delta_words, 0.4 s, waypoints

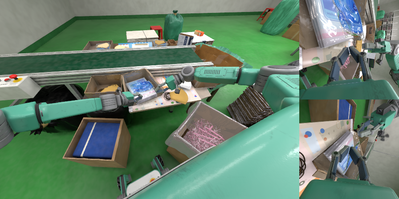R 48 473 468, -84 52 -14, -53 -84 11, 3. L -60 486 426, 65 48 59, 36 -87 33, 3. Base. Head -25 50. Camera 1233, 0 77 64, 100 0 0

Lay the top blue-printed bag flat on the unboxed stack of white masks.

R right 8 down 1 away 6 tipaway 2 ccw 3 tipleft 2 close 3 L left 4 near 4 cw 2 tipright 1 close 3 B500500500
